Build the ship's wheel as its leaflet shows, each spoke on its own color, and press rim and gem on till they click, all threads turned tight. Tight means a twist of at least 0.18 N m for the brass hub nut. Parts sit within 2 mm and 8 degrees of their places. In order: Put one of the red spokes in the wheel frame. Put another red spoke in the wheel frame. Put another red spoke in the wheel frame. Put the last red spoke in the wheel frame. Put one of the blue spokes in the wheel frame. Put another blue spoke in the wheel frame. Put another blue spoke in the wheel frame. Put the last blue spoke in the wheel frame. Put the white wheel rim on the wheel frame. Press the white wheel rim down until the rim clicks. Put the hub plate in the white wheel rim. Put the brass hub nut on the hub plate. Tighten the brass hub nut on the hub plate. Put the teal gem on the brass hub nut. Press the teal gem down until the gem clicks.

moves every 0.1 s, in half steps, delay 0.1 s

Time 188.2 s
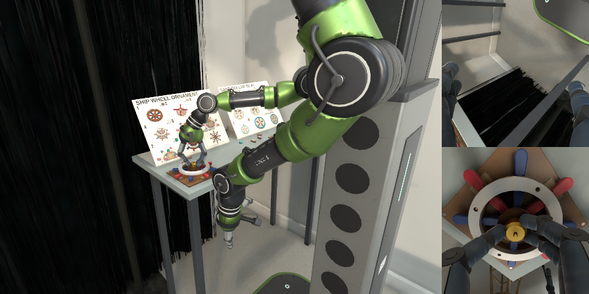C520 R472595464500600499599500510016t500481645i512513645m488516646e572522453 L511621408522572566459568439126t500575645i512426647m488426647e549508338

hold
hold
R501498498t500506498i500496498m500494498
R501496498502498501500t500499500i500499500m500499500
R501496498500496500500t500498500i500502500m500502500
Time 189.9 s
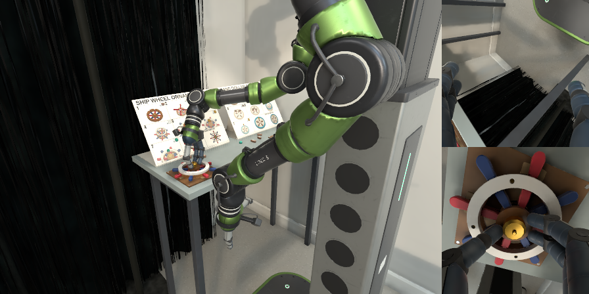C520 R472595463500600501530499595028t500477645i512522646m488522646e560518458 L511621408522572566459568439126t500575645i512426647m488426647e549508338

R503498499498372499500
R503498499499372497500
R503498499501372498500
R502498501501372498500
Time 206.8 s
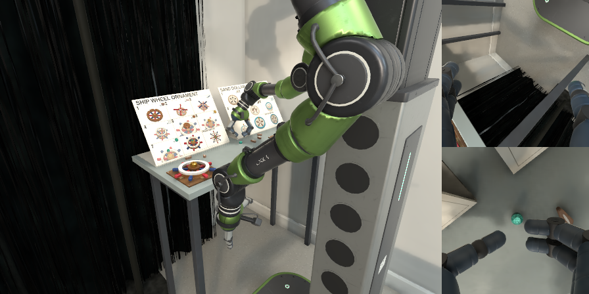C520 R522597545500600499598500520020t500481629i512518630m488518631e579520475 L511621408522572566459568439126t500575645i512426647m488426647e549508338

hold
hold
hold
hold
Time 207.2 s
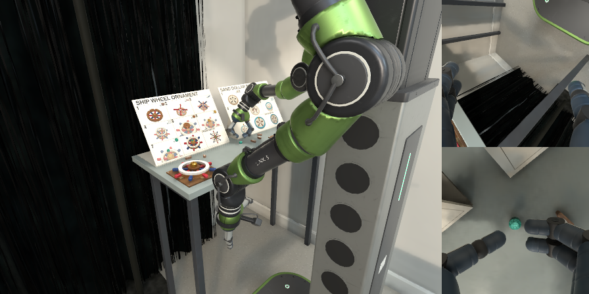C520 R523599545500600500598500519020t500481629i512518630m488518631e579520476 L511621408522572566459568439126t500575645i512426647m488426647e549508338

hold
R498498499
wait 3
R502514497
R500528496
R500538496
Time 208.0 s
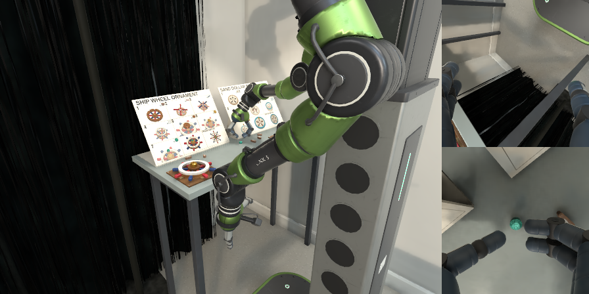C520 R522599545500600500598500519020t500481629i512518630m488518631e579520476 L511621408522572566459568439126t500575645i512426647m488426647e549508338

R500534496
R501522498
hold
hold
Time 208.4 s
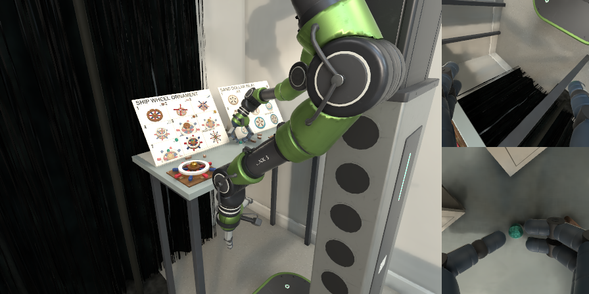C520 R522605545500600500598500519020t500481629i512518630m488518631e578519477 L511621408522572566459568439126t500575645i512426647m488426647e549508338

hold
hold
Rt500505500i500495500m500495500
hold
Rt500505500m500495500
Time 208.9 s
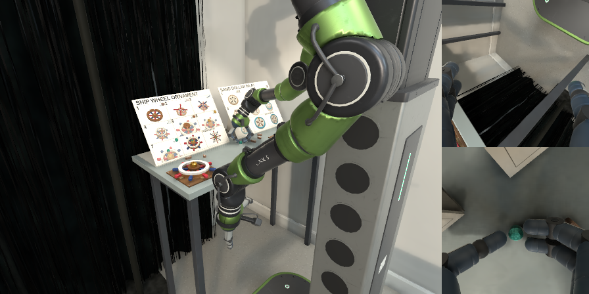C520 R522605545500600500598500519015t500483630i512516630m488516631e578519477 L511621408522572566459568439126t500575645i512426647m488426647e549508338

Rt500505500i500495500m500495500
Rt500505500i500495500m500495500
Rt500505500i500495500m500495500
Rt500501499i500500499m500499499
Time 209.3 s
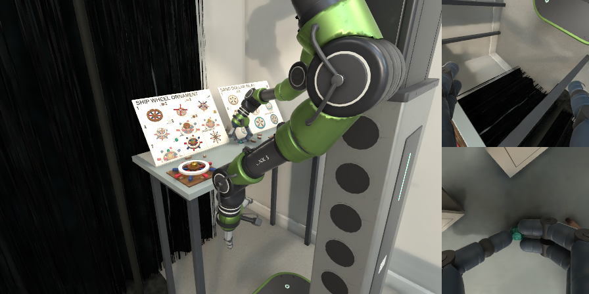C520 R522605545500600500598500519006t500488630i512511631m488511631e578519477 L511621408522572566459568439126t500575645i512426647m488426647e549508338

Rt500503497i500498498m500498498
Rt500505496i500497498m500496497
R501500498i500496498
Rm500495497
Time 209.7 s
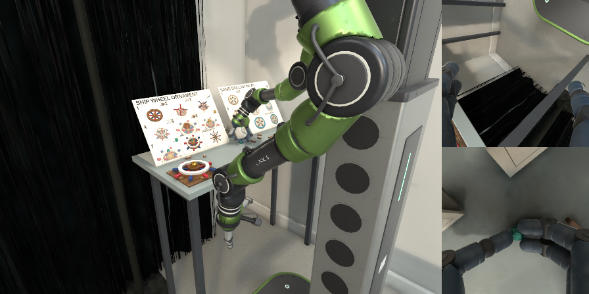C520 R522605545500600500598500519005t500489629i512511631m488511631e578519477 L511621408522572566459568439126t500575645i512426647m488426647e549508338

hold
hold
R501496498
R501494498
R500488500
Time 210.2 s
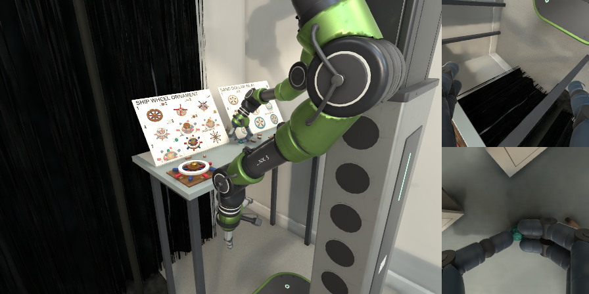C520 R522605545500600500598500519005t500489629i512511631m488511631e578519477 L511621408522572566459568439126t500575645i512426647m488426647e549508338

R499482497500498500500
R492466486500496500500
R482450471500492500500
R469432447500484500500
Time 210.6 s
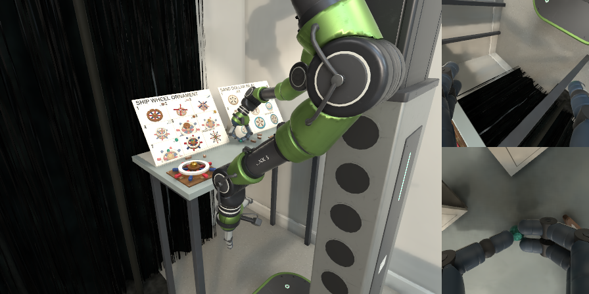C520 R522603544500600500598500520005t500489628i512511631m488511631e579519476 L511621408522572566459568439126t500575645i512426647m488426647e549508338

R455422424500476500500
R442424402500468500500
R432436387500464500500
R427460377500462500500t500504499i500495497
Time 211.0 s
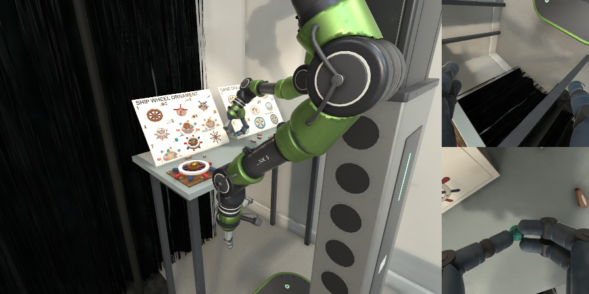C520 R515591534500600500595500531005t500489628i512511631m488511631e580521469 L511621408522572566459568439126t500575645i512426647m488426647e549508338

R426480374500460500500
R424494373498460499500
R424498373498460499500
R424500373500462500500
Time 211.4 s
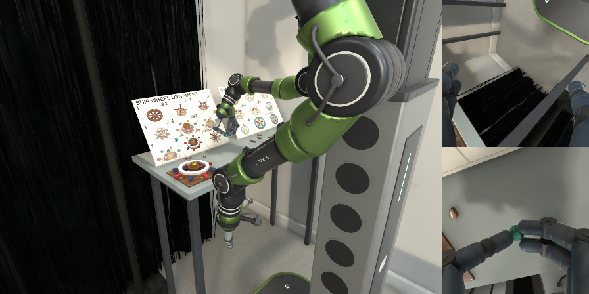C520 R503586513500600501585499552005t500489629i512511631m488511631e580522463 L511621408522572566459568439126t500575645i512426647m488426647e549508338

R424500373500460500500
R425500376499460502500
R425498376499460502500
R425498376499462502500
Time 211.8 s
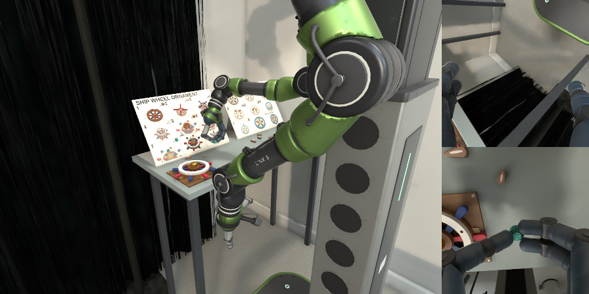C520 R490586492501600502571498570005t500489629i512511631m488511631e576522460 L511621408522572566459568439126t500575645i512426647m488426647e549508338

R427502377500462500500
R433512390500466500500
R446524407497470501500
R463528434497478501500
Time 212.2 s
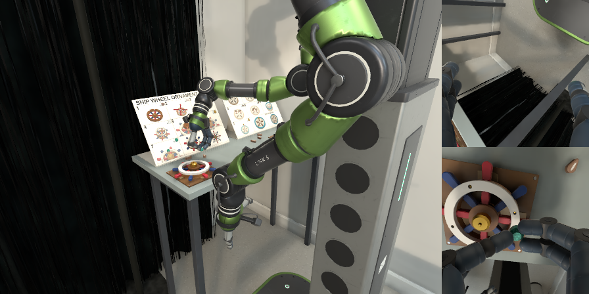C520 R477586472501600502554498584005t500489629i512511631m488511631e567520458 L511621408522572566459568439126t500575645i512426647m488426647e549508338

R476526458
R488516477499494502500
hold
hold
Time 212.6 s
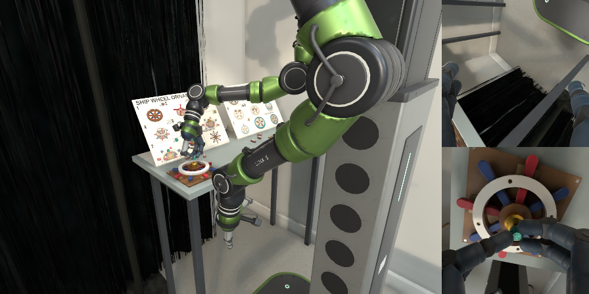C520 R472591463501600501546498589005t500489629i512511631m488511631e562519458 L510621407522572566459568439126t500575645i512426647m488426647e549508338

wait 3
R502500501
hold
R503500502
hold
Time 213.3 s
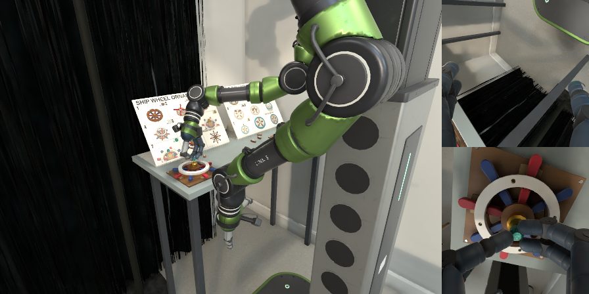C520 R472591463500600501545499589005t500489629i512511631m488511631e562519458 L511621408522572566459568439126t500575645i512426647m488426647e549508338

hold
hold
R500502500503500499500
R500506500508500498500
R500510500
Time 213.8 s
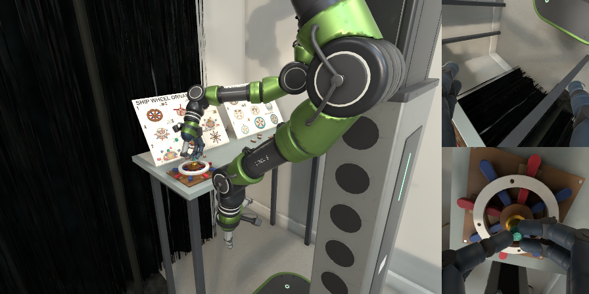C520 R472592463500600502545498589005t500489629i512511631m488511631e562519458 L511621408522572566459568439126t500575645i512426647m488426647e549508338

R501512498
hold
R502504501
hold
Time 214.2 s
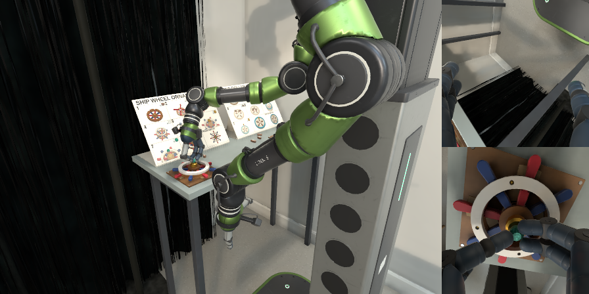C520 R472593463501600505545495589005t500489629i512511630m488511631e561518457 L511621408522572566459568439126t500575645i512426647m488426647e549508338

hold
hold
hold
Rt500502499i500497498m500497498
Rt500499500i500499500m500499500
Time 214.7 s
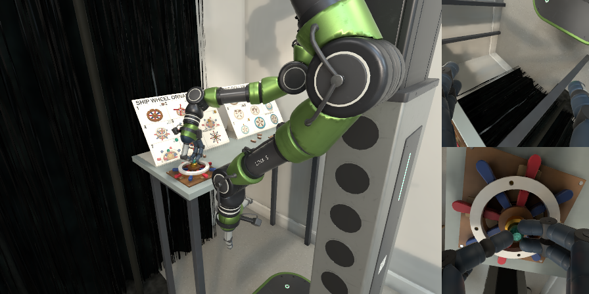C520 R472594463501600505545495589005t500489629i512511630m488511631e561518457 L510621408522572566459568439126t500575645i512426647m488426647e549508338

Rt500498500i500502500m500502500
Rt500497500i500503500m500503500
Rt500496500i500505500m500505500
Rt500495500
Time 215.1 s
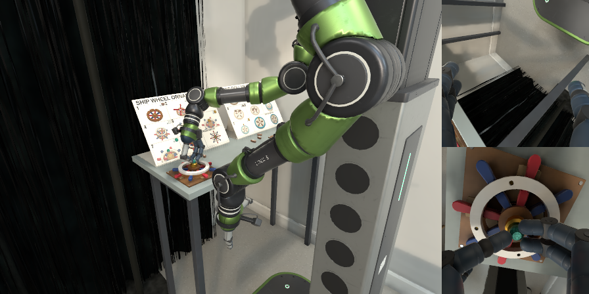C520 R472594463501600505545495589008t500487629i512513630m488513631e561518457 L511621408522572566459568439126t500575645i512426647m488426647e549508338

Ri500503500m500503500
hold
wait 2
R503498499
R503494499
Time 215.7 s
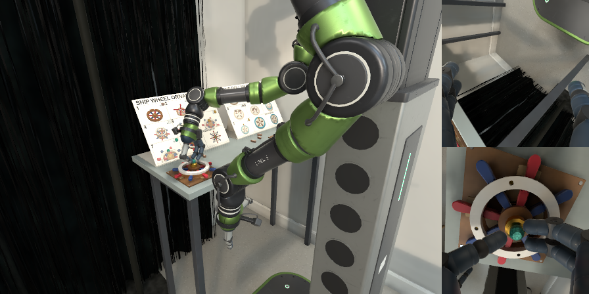C520 R472594463501600505545495589017t500482629i512517631m488517631e561518457 L511621408522572566459568439126t500575645i512426647m488426647e549508338

R503490499497500501500
R502486501492500502500
R502486501489500503500
hold
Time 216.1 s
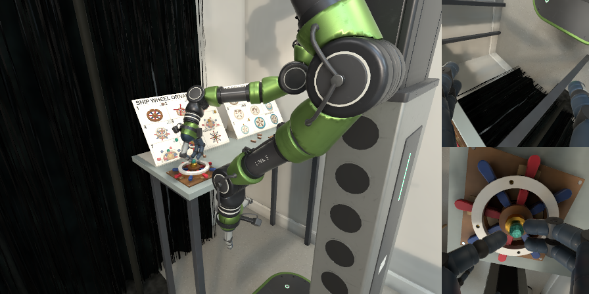C520 R472592463500600502545498589017t500482629i512517631m488517631e561518457 L511621407522572566459568439126t500575645i512426647m488426647e549508338

hold
hold
hold
Rt500505500i500495500m500494500
hold
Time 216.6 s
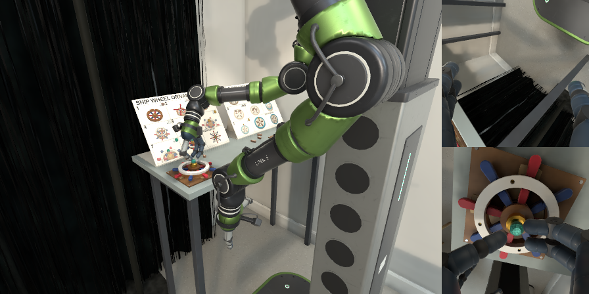C520 R472591463500600500545500589017t500482629i512517631m488517631e561518458 L511621408522572566459568439126t500575645i512426647m488426647e549508338

Rt500505500i500495500
Rt500505500i500495500m500494499
Rt500505500i500495500m500494499
Rt500505500i500495500m500495500
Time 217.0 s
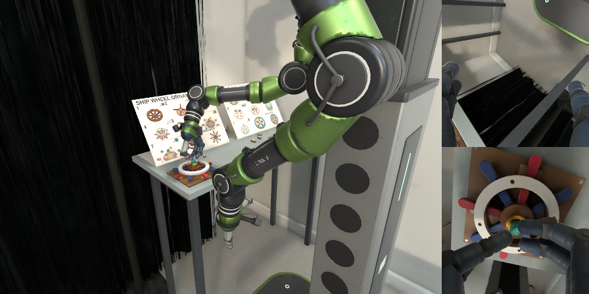C520 R472591463500600500545500589004t500489629i512510631m488510631e561518458 L511621408522572566459568439126t500575645i512426647m488426647e549508338

Rt500505500i500495500m500496500
Rt500502499i500498499m500498499
Rt500508494i500494496m500493496
Rt500514489i500489493m500488493
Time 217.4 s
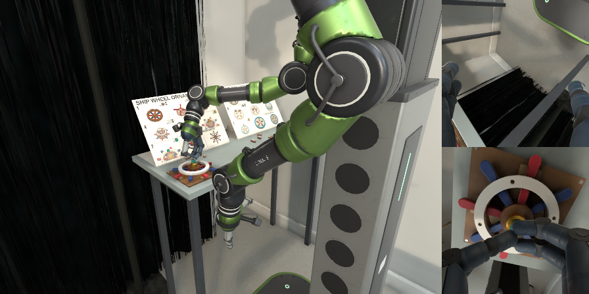C520 R472591463500600500545500589000t500494629i512506630m488505630e561518458 L511621408522572566459568439126t500575645i512426647m488426647e549508338

R503500499t500517486i500486491m500486491
R503504499t500511491i500490494m500490494
R503512499t500505497i500495498m500495498
R503522499t500500501i500499500m500499500
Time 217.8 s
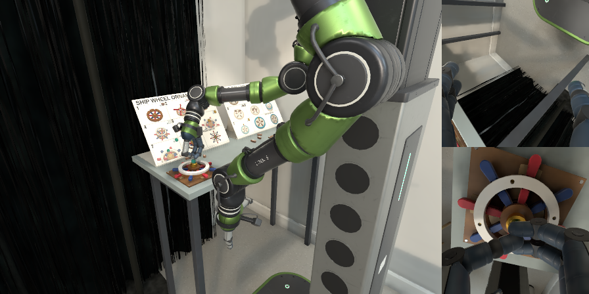C520 R472592463500600500545500589000t500500624i512502628m488501628e561518458 L511621408522572566459568439126t500575645i512426647m488426647e549508338

R502532501t500498502i500501501m500501501
R502540501t500496503i500503502m500503502
R503544502t500502500i500496499m500496499
R503542502t500508496i500491496m500491496
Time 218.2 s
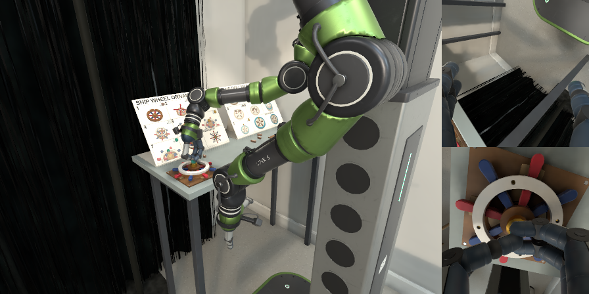C520 R472594463499600500545501589000t500499623i512503628m488503628e560518458 L511621407521572566459568439126t500575645i512426647m488426647e549508338

Rt500512493i500488494m500488494
hold
Rt500511495i500488495m500488495
Ri500488496
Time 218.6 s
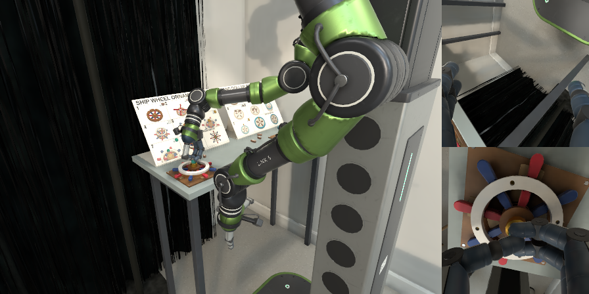C520 R472594463499600500545501589000t500501621i512502625m488502625e560518458 L511621407521572566459568439126t500575645i512426647m488426647e548508338

R504532500i500489497m500488497
R504510500t500504500i500495499m500494499
R503484499t500491505i500506503m500506503
R503462499t500483508i500514505m500514505
R503446499t500482507i500514504m500515504
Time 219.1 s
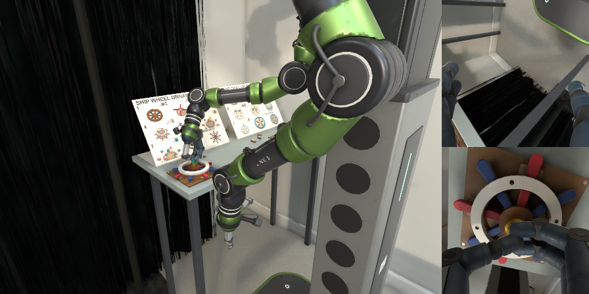C520 R472593463500600500545500589000t500497623i512505627m488504627e561518458 L511622407521572566459568439126t500575645i512426647m488426647e549508338

R503452499t500488504
R505472499
hold
hold
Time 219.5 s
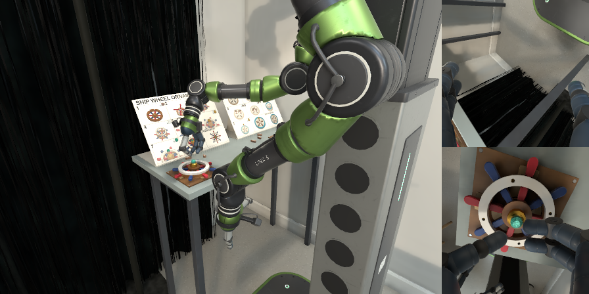C520 R472587463500600500545500589017t500482629i512517631m488517631e562519458 L511621407522572566459568439126t500575645i512426647m488426647e549508338

hold
hold
hold
R512480507500502500500t500491500i500509500m500508500
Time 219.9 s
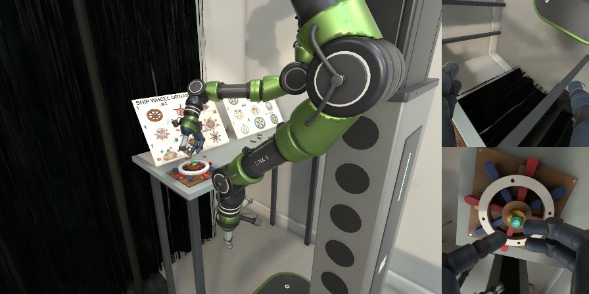C520 R472586463500600500545500589018t500482629i512517631m488517631e562519458 L510621408522572566459568439126t500575645i512426647m488426647e549508338

R523460516500506500500t500489500i500511500m500511500
R543436533500512500500
R560424548500518500500
R578420561500522500500
